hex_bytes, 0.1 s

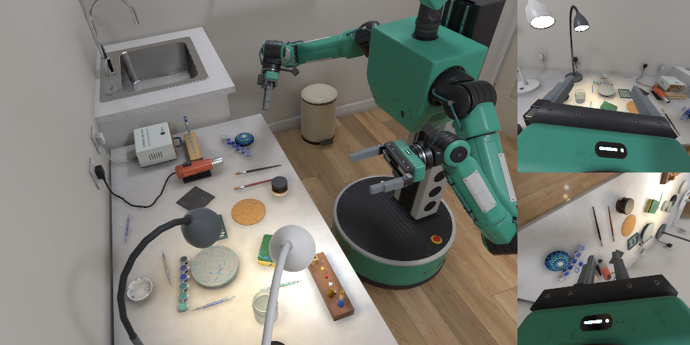R -32 748 1180, -20 76 -62, 17 -60 -79, 32. L 202 604 641, -97 11 -20, -19 5 98, 110. Base. Camera 1697, -5 67 74, 100 8 0

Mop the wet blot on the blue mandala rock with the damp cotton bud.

7847E584A8B5829617B4B800800800800800800000800800800
